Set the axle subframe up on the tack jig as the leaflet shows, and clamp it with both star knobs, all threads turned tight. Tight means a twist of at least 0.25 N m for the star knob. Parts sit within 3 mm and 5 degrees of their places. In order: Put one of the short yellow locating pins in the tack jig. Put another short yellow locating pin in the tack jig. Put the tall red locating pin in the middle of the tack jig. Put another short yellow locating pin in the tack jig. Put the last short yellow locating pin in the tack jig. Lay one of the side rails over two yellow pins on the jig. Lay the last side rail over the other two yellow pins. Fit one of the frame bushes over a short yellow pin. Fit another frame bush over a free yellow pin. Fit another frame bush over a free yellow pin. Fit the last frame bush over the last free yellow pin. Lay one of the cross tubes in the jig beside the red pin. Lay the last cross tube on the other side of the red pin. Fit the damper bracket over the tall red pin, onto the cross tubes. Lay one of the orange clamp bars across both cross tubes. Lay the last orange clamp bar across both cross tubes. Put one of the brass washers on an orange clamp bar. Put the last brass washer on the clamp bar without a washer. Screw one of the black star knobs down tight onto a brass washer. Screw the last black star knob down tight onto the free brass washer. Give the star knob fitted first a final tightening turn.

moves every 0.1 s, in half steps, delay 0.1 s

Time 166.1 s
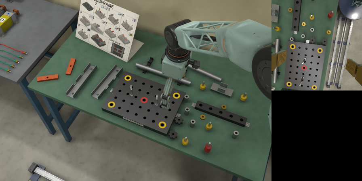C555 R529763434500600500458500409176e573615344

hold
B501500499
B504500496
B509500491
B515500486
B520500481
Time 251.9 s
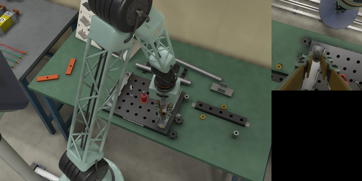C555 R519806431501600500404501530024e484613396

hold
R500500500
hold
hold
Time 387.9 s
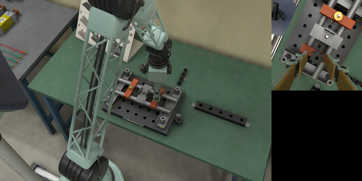C555 R512805461500600500501500600056e481618412

R498500500500420500500
R500500500500418500500
R500500500500418500500
R500500500500418500500
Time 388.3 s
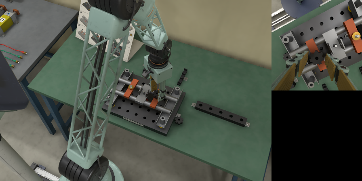C555 R512805461500600500443500582056e480618412

R500500500500420500500
R500500500500420500500
R500500500500418500500
R500500500500418500500
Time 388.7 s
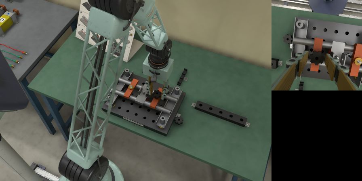C555 R512805461500600500406500535056e481618412

R500500500500418500500
R500500500500418500500
R500500500500420500500
R500500500500420500500
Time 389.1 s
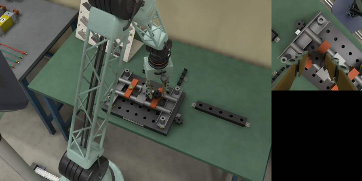C555 R512805461500600500403500474056e481618412

R500500500500418500500
R500500500500418500500
R500500500500420500500
R500500500500418500500
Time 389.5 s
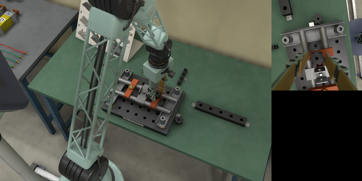C555 R512805461500600500436500424056e481618412

R500500500500418500500
R500500500500418500500
R500500500500420500500
R500500500500420500500
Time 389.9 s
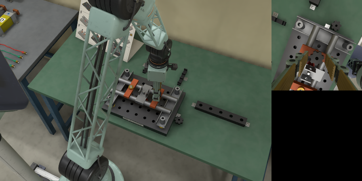C555 R512805461500600500492500400056e481618412

R500500500500418500500
R500500500500426500500
R500500500500456500500
hold
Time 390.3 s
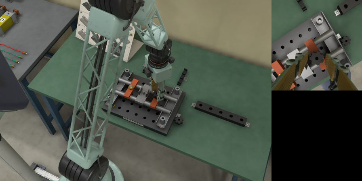C555 R512805461500600500546500411056e480618412

hold
R500500500500502500476
R500500500500500500500
hold
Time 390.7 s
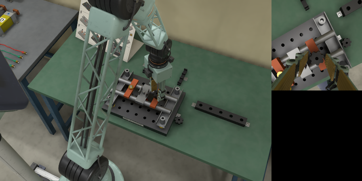C555 R512805461500600500547500412056e480618412

hold
hold
hold
R500500500500508500500
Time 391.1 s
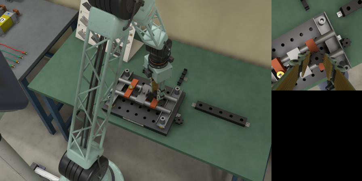C555 R512805461500600500548500412044e481618412

R500500500500538500500
R500500500500568500500
R500500500500580500500
R500500500500582500500
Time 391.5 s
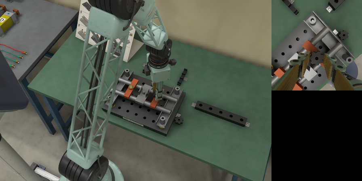C555 R512805461500600500515500401044e481618412

R500500500500582500500
R500500500500582500500
R500500500500580500500
R500500500500580500500
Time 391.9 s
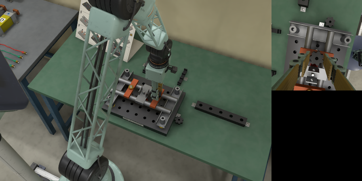C555 R512805461500600500455500410044e481618412

R500500502500582498500
R500500502500582498500
R500500502500582500500
R500500500502582500500
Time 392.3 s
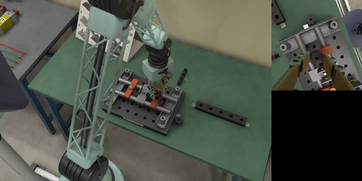C555 R512805461500600499412499452044e480618412

R500500502502582500500
R502500502500582500500
R502500502500582498500
R502500502500582498500
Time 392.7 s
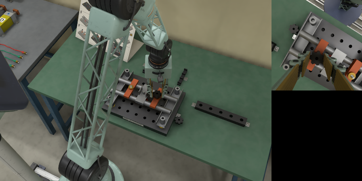C555 R512805461500600499401500512044e481618412

R500500502500582498500
R502500502500580498500
R502500502500580498500
R502500502500582498500
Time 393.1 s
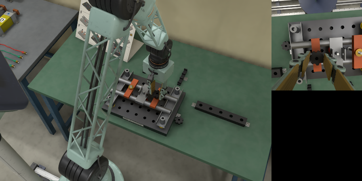C555 R512805461499600500425500567044e481618412

R502500502500582498500
R502500502500582498500
R502500502500582498500
R502500502500580498500
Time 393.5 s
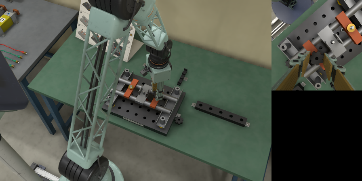C555 R512805461500600500478500598044e481618412

R502500502498580500500
R502500502500582500500
R502500500500582500500
R502500500498582500500
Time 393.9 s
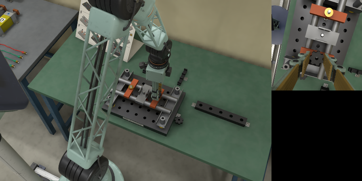C555 R512805461500600500538500592044e481618412

R502500500498582500500
R502500500498580500500
R502500500500582500500
R502500500500582500500
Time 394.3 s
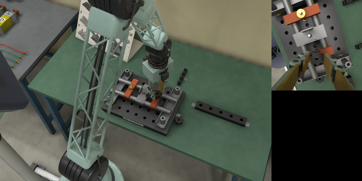C555 R512805461500600500584500554044e480618412

R502500500500582500500
R502500500500582500500
R502500500500582500500
R502500500500580500500
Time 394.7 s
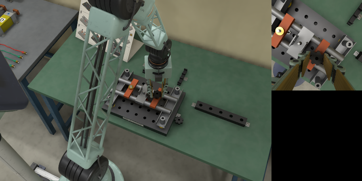C555 R512805461500600500600500495044e481618412

R502500500500556500500
R502500500500524500500
hold
hold
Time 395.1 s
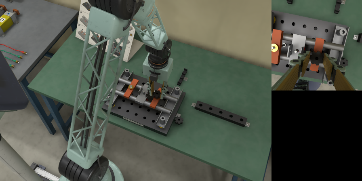C555 R512805461500600500593500463044e481618412

R502500500500500500513
hold
hold
R500500500500498500500
hold
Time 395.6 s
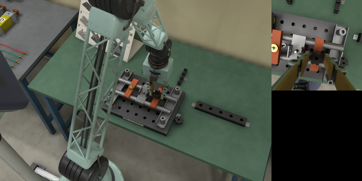C555 R512805461500600500593500462054e481618412

hold
R500500500500490500500
R500500500500458500500
R500500500500430500500
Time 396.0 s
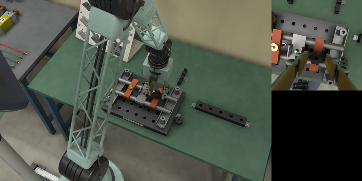C555 R512805461500600500594500465057e481618412

R500500500500420500500
R500500500500418500500
R502500500500418500500
R502500500500418500500
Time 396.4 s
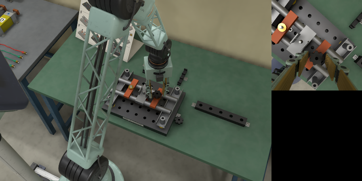C555 R512805461500600500598500520057e480618412

R500500500500418500500
R498500500500418500500
R500500500500418500500
R500500500500418500500
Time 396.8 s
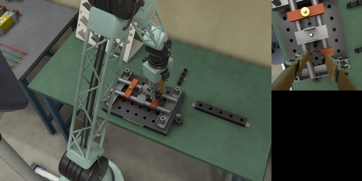C555 R512805461500600500568500573057e481618412

R500500500500420500500
R500500500498418500500
R500500500498418500500
R500500500500418500500
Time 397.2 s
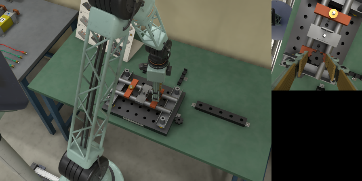C555 R512805461500600500505500600057e481618412

R500500500500428500500
R500500500500460500500
hold
R500500498500500500500
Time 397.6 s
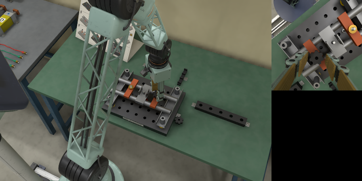C555 R512805461500600500465500594057e481618412

R500500500500500500476
hold
hold
hold
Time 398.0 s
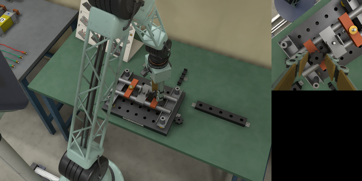C555 R512805461500600500464500593051e481618412

hold
hold
R500500500500512500500
R500500500500542500500
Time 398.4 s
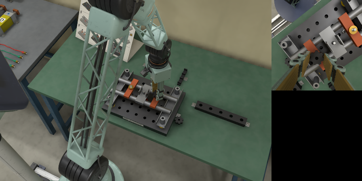C555 R512805461500600500465500593044e480618412

R500500500500568500500
R500500500500580500500
R500500500500582500500
R500500500500582500500
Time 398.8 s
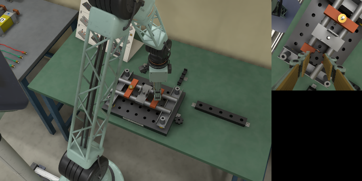C555 R512805461500600500507500600044e481618412

R500500500500582500500
R500500500500584500500
R500500500500584500500
R500500500500584500500
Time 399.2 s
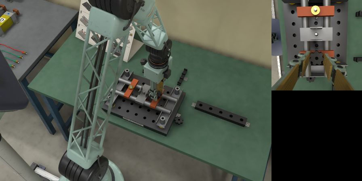C555 R512805461500600500563500577044e481618412

R500500500500584500500
R500500502500584500500
R500500502500584500500
R502500500500584498500
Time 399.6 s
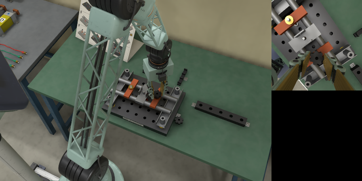C555 R512805461500600500596500527044e481618412

R502500500500584498500
R502500500500574498500
R500500500500544498500
hold
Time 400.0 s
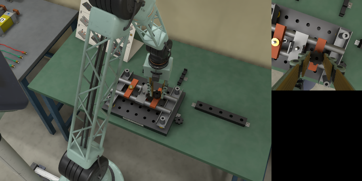C555 R512805461499600500595500470043e481618412

R500500500500506498500
hold
hold
R500500500500504498514
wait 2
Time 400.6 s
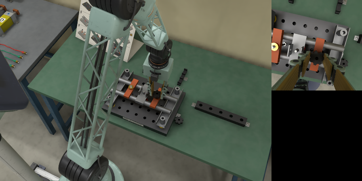C555 R512805461500600500594500465043e481618412

hold
hold
R502500500500502500500
hold
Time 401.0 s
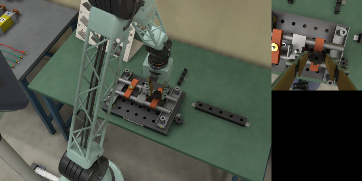C555 R512805461500600500593500463057e481618412

hold
hold
R502480498500496500500
R506460494500490500511
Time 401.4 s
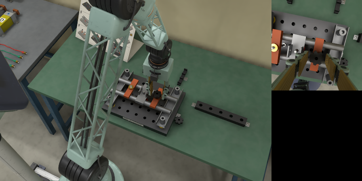C555 R512805461500600500593500463057e481618412

R521454481500468500500
R538468471500446500500
R548484465500434500500
R547494463498430500500
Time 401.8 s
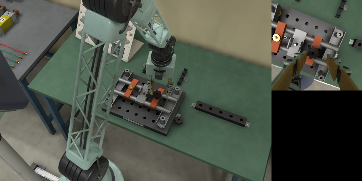C555 R517798458500600500599500485068e479614404

R547502463498430500500
R547506463498432498500
R547512461498432498500
R546520463498432498500
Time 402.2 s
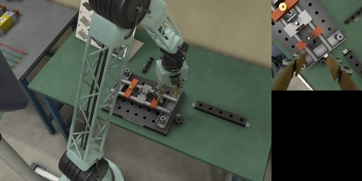C555 R527797450499600501593501536068e485614400

R547538463498430498500
R547556463500430496500
R540576469500442496500
R528586476498460496500
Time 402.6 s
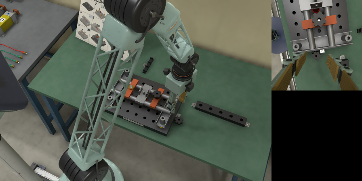C555 R538807441499600501558500581068e499620402

R515580487498478496500
R506562496498490496500
R500532498
R500514500500500498500
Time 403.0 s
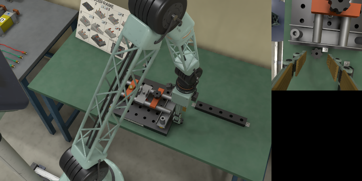C555 R541821438499600500546501589068e508627408

hold
hold
R498516502
R496530502
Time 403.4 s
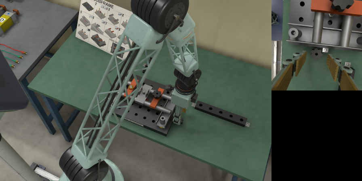C555 R541823438500600500545500589068e509628410

R498538502
R500534500
R500530500
R500526500
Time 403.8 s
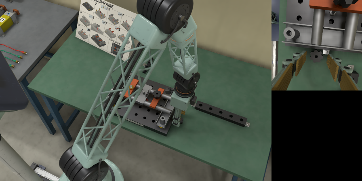C555 R541829439500600499546501589068e513633414

hold
R500504500
hold
R500500500500498500465
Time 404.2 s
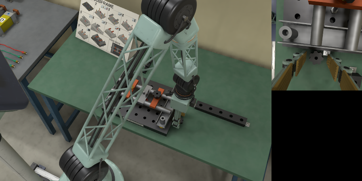C555 R541833438500600500546501589068e516635416

hold
hold
hold
hold
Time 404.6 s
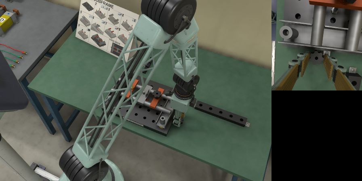C555 R541833438500600500545501589045e516635416

hold
hold
hold
R500480500
R498454500
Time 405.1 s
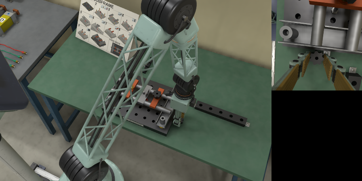C555 R541833438500600500545501589044e515634415

R496422500500494500500
R494406504500486500500
R487396509498470500500
R477400514498454502500
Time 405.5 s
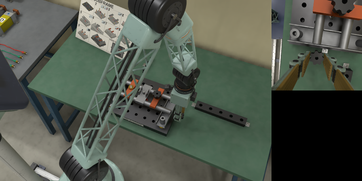C555 R540818439501600500540500591044e505625407

R471420518498440502500
R469440520500432502500
R465460522500428502500
R465472522498428502500
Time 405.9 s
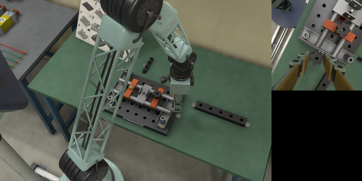C555 R535801442501600500500500600044e490616398

R465482522498428502500
R465486522500428504500
R465486520502428504500
R467490520502428502500
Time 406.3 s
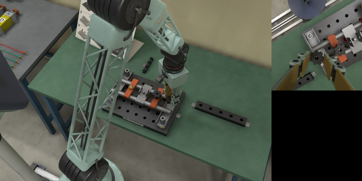C555 R527796447501600499448501586044e483613398

R465492520500428502500
R465494520500428502500
R465494520500428502500
R467496520500428502500
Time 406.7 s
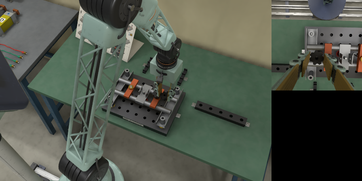C555 R520794451501600499411501547044e478612398

R467498522500428502500
R467498522500428502500
R465496520502428502500
R465498520502428502500
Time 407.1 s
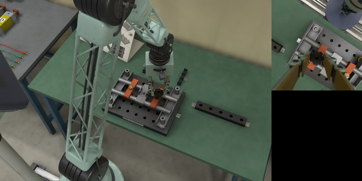C555 R513793456501600499400501494044e474612400

R465498520500428502500
R465498522500428502500
R465498522500428504500
R465500520500430504500
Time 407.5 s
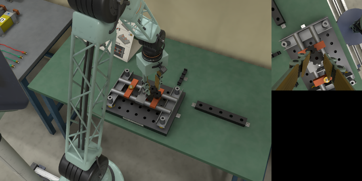C555 R505793460501600499418501443044e470612402

R467500520500430502500
R465500520502428502500
R465500520502428502500
R465500520500428502500
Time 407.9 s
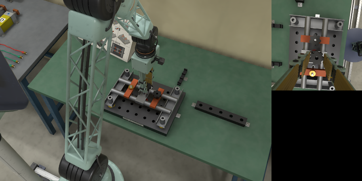C555 R498792465501600499459500409044e467612404

R467500520500428502500
R467504520500428502500
R465504520500428504500
R465504522500428502500
